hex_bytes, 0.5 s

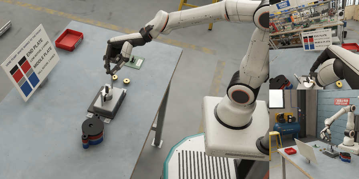R -59 940 999, -32 70 -64, -89 0 45, 0, tips 22 58 175, 25 74 176, 9 62 102, -14 57 91, -30 56 82. Base. Camera 1097, 3 72 69, 100 -4 0

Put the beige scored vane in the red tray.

6A180C9568077F77F6FFF7F87F87F2800800800800800800800800800800800800800800800
